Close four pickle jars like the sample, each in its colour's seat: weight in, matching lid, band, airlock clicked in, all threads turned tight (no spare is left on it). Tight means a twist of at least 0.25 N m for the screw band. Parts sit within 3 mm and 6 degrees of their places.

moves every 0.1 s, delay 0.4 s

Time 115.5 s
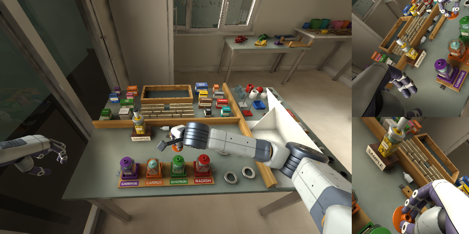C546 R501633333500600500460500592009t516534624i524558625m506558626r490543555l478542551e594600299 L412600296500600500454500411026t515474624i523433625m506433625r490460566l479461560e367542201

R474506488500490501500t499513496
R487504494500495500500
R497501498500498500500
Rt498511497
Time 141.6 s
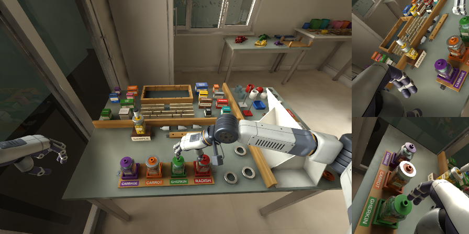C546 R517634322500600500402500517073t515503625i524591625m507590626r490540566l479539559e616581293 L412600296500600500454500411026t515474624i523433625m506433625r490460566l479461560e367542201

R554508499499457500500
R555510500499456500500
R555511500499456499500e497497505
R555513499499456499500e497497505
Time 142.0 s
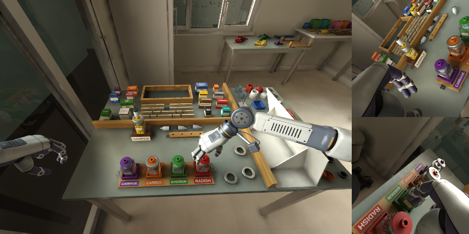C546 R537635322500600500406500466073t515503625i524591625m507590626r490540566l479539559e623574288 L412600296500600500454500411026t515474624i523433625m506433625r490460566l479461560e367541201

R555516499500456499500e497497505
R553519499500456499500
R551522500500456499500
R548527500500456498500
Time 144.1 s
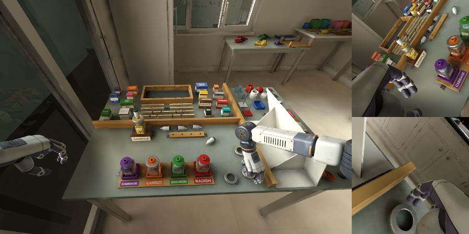C546 R590670321500600500538500408063t515507625i524585626m507585626r490540566l479539559e620581289 L412600296500600500454500411026t515474624i523433625m506433625r490460566l479461560e367541200

Rt504543489i498482496m499480494r500500497
Rt504546486i498480495m499479493l501500497
Rt504547485i498477495m500476493r500500497
R498492500t504546485r500500497l501501498
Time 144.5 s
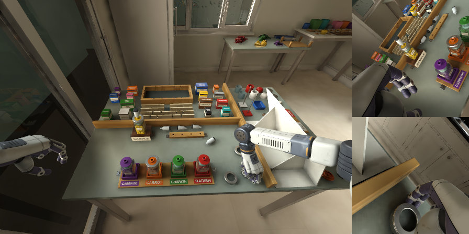C546 R590672321500600500538500408055t515509625i524578626m507579626r490540566l479539559e619582289 L412600296500600500454500411026t515474624i523433625m506433625r490460566l479461560e367541201

R494478500500499499500t504545486l500500498
R486464501500498500500t503539489i498480496m499479494r500500497l500500498
R476457501500497500500t502532492i498484497m499482495l500500498
R467455501500496500500t501524495i498488498m499486496r500501497l500501498
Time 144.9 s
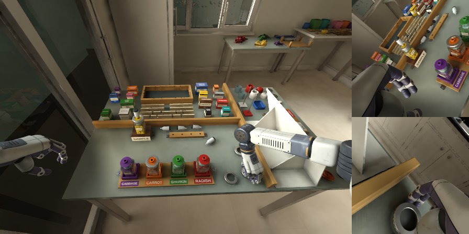C546 R590672321500600500538500408051t515513625i524578625m506578625r490540562l479539556e619582289 L412600296500600500454500411026t515474624i523433625m506433625r490460566l479461560e367541201

R460457501500495500500t500518497i499491499m500489498l500501498e490487517
R455463501500495500500t500516498i499492499m500490498l500501498e483481525
R452467502499496500500t501522497i499490499m500488498r500501499e476476531
R450472502499496500500t502532494i498485498m500484496l500501499e470475533
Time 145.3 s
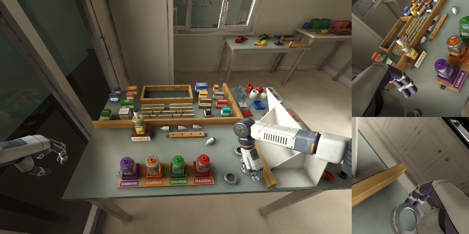C546 R585660321500600500540500409051t515512625i524578625m506579625r490540559l479540554e620578290 L412600296500600500454500411026t515474624i523433625m506433625r490460566l479461560e367541201

R448477502500496500500t503543488i498480496m499479493r499501499e467479531
R446481501500496500500t504545487i498479495m499477493r499501499e463486529
R444483501500496500500t503543487m499478493r500501499e457485529
R444486501499496500500t503541488i498480495e455489526
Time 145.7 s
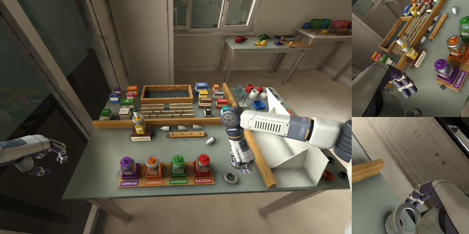C546 R568644322500600500546500411052t515511624i524577625m506578626r490541557l478541552e614571299 L412600296500600500454500411026t515474624i523433625m506433625r490460566l479461560e367542201

R443489502500496500500t503538490i498482496m500480494e452494523
R442494502500496501500t502533493i498484497m501483495e450503519
R441497502500495501500t501528495i499487498m501485496r499501500e447505516
R443502501500495501500t501523496i499489498m500487497e447507512
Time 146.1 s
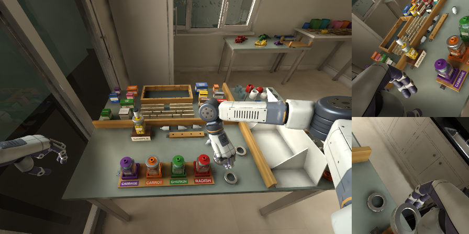C546 R546635322501600500551500414051t515512624i524577625m506578626r490542556l478542551e599563311 L412600296500600500454500411026t515474624i523433625m506433625r490460566l479461560e367541201

R446508501500496500500t501520497i499491498m500489497e447510508
R456514501500497500500t501519498i499492499m500490498e455511504
R472520501t501526496i499489499m500487497
R489519501501499501500t503538491i498483497m499482495
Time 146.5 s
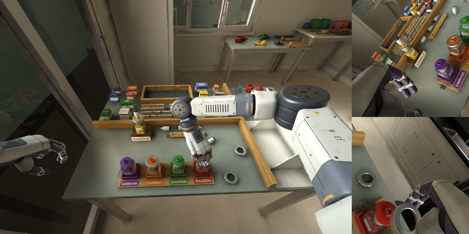C546 R523632323501600500556500417051t515512625i524577625m507578626r490543556l478542551e579563319 L412600296500600500454500411026t515474624i523433625m506433625r490460566l479461560e367541201

R498511500t504545487i498479495m499478493
Rt504543487
Rt503541488i498480495m500479493
Rt503539490i497482496m500480494
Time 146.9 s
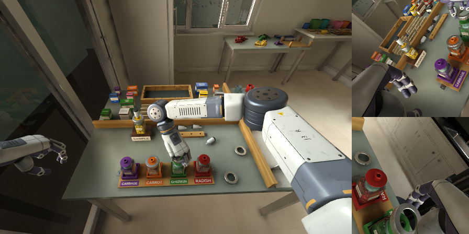C546 R505637323501600500560499420052t515511624i524577625m507578626r489543556l478542551e561567321 L412600296500600500454500411026t515474624i523433625m506433625r490460566l479461560e368541201

R499500501t502532493i498485497m500483495
R500501501499500500500t502527495i498488498m500486496
R501502501498500501500t501522497i499490499m500488497
R501507500t501519498i499492499m500490498
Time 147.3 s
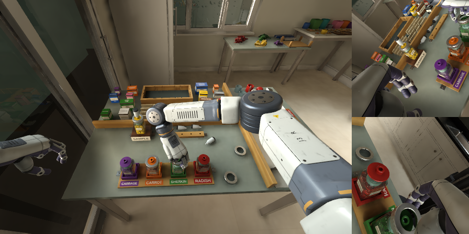C546 R504640323500600500560500420050t515512624i524577625m506578626r489543556l478542551e559569321 L412600296500600500454500411026t515474624i523433625m506433625r490460566l479461560e367541201

R500511500t501518498
R500510500t502524496i498490498m499488497
Rt503535492i498484497m499483495
Rt503543488i498480496m499479493
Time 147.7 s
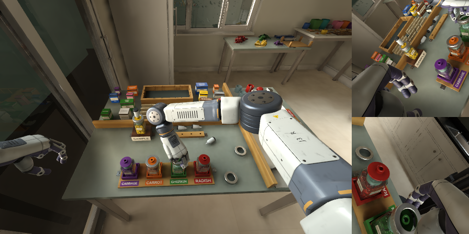C546 R504640323500600499560499420051t515511625i524577626m507578626r489543556l478542551e560569321 L412600296500600500454500411026t515474624i523433625m506433625r490460566l479461560e368541200

Rt504546486i498478495m500477492
hold
R499501499500507500500t503542488i497480495m499478493
R499501499500519500500t502537490i497482496m499481494
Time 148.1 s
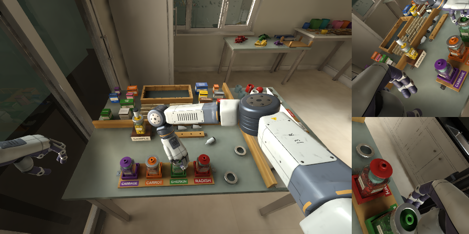C546 R505643323500600499560499420051t515512624i524577625m506578626r489543556l478542551e559571320 L412600296500600500454500411026t515474624i523433625m506433625r490460566l479461560e367541201

R499501499500534500500t502531493i498485497m499484495e519505498
R499501500500546500500t501526495i499488498m500486496
R498501500500553500500t501523496i499490498m500488497
R498502500500555501500t500521497m500489497e544506491
R498501501500555501500m500488497
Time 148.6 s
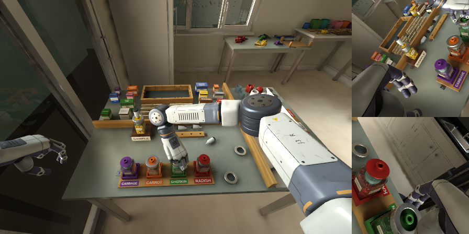C546 R504643323500600499552499414051t515512625i524577625m506578626r489543556l478542551e561572320 L412600296500600500454500411026t515474624i523433625m506433625r490460566l479461560e368542201

R499501501500555501500t501530494i498486498m500485496
R499502501500555500500t503541489i498481496m499480494e546502483
R499502502500556500500t504546486i497478495m499477492
R498501502500553501500t504546485e537493484
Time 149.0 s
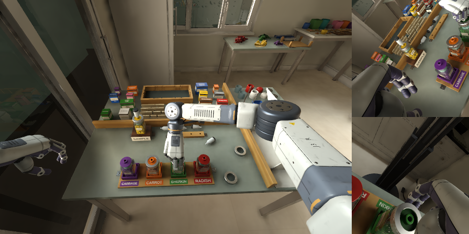C546 R504644323499600500486499401052t515512624i524577625m506578625r489543556l478542551e575575318 L412600296500600500454500411026t515474624i523433625m506433625r490460566l479461560e367541201

R499501502500546501500t504545486
R499502502500542500500t503540489i498480496m500479494
R499502502500540500500t503537491i498482497m500481495
R499502501500538501500t502531494i498485498m500484496e515511487
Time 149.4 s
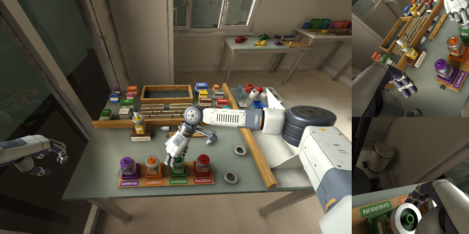C546 R503644323500600501422500438051t515512624i524577625m506578625r489543556l478542551e593575312 L412600296500600500454500411026t515474624i523433625m506433625r490460566l479461560e367541201

R499502500500538501500t501525496i498489498m500487497e515536479
R499502500500542500500t501521497i498491498m500489497e509558471
R500502503501549500500t501518498i499493499m500491498e499559473
R501502504501554500500t502523497i499492499m500489498
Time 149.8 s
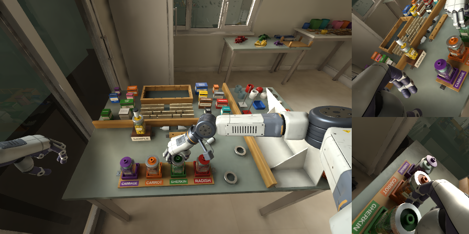C546 R503644324500600501400500494051t515512624i524577625m507578625r489543556l478542551e602571308 L412600296500600500454500411026t515474624i523433625m506433625r490460566l479461560e367541201

R500501504501554500500t503534493i498486498m499485496
R500501503501551499500t505547486i498479495m499478493
R501501502501545499500t504541489i498482496m499481494
R501501502501531499500t502518498i499493499m500492498
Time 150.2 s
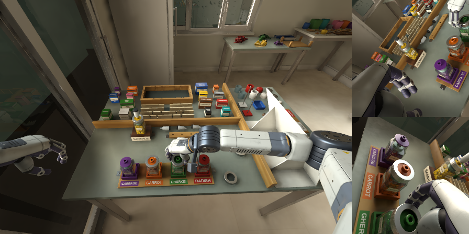C546 R503644324500600500413500549052t514510624i523576625m507577625r489543556l478542551e605589298 L412600296500600500454500411026t515474624i523433625m506433625r490460566l479461560e367542201

R500500501501518499500t500499500i500501500m500501500
R500500501500508499500t500497500i500503500m501503500
Rt500495500i500505500m501505500
Rt501493500i500511500m500510500r500498503l500499503
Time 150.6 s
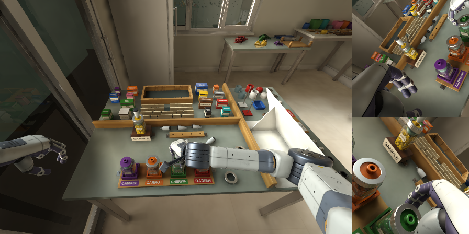C546 R504644324500600500464500593051t514511624i524576625m506577625r489543556l478542551e596603295 L412600296500600500454500411026t515474624i523433625m506433625r490460566l479461560e367542201

Rt502495500i500509500m499508500r500499503
Rt501500500r500498506l501498506
R500500500501495500500m500501500r500500504e505494502
R500500500500483500500t500503500r500500503l500500503
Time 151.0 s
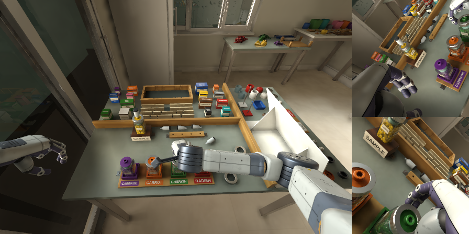C546 R504644325501600500480500598058t514507624i524579625m507580625r489543556l478542551e591607295 L412600296500600500454500411026t515474624i523433625m506433625r490460566l479461560e367541201

R500500500500468500500r500500502l500500502
R500500500500455500500r500500502
R500500499500448500500r500500502e532463504
R500500498499446501500r500500502l501500501
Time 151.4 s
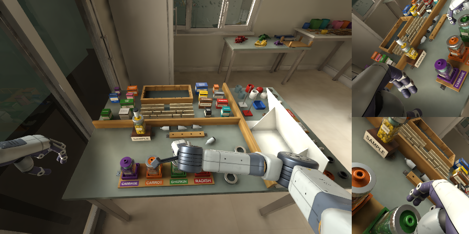C546 R504644325501600501478499598069t515504624i524588625m506588625r490541562l478539557e592606295 L412600296500600500454500411026t515474624i523433625m506433625r490460566l479461560e368541201

R499500499499448501500e514456515
R499500500499453501500r500499501
R500499501500457501500
R500499500500458501500
